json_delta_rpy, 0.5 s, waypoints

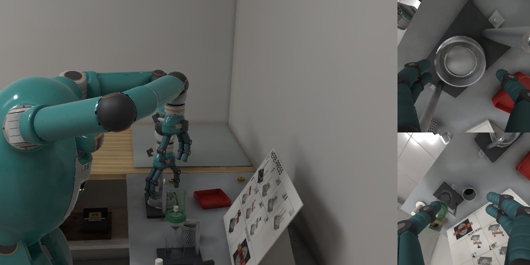R 434 -114 1063, 0 0 -100, 54 84 0, 71, tips 0 -45 146, 12 43 147, -12 43 147. L 390 100 867, 0 1 -100, 67 74 1, 102, tips 0 60 145, 12 -59 147, -12 -59 147. Base. Camera 528 -1605 1655, -1 95 -32, 100 3 5

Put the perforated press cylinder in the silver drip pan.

{"right": {"position": {"x": 58.2, "y": -12.4, "z": -142.4}, "rotation": {"roll": 0.5, "pitch": -0.5, "yaw": -17.0}, "thumb": {"thumb_x": 0.0, "thumb_y": 0.2, "thumb_z": 0.0}, "index": {"index_x": 0.0, "index_y": 0.9, "index_z": 0.0}, "middle": {"middle_x": 0.0, "middle_y": 0.9, "middle_z": 0.0}}, "left": {"position": {"x": 102.9, "y": 72.1, "z": 57.9}, "rotation": {"roll": -0.2, "pitch": 0.1, "yaw": -1.6}, "grip": 0.82, "thumb": {"thumb_x": 0.0, "thumb_y": -0.1, "thumb_z": 0.0}, "index": {"index_x": 0.0, "index_y": -0.9, "index_z": -0.1}, "middle": {"middle_x": 0.0, "middle_y": -0.5, "middle_z": -0.1}}}
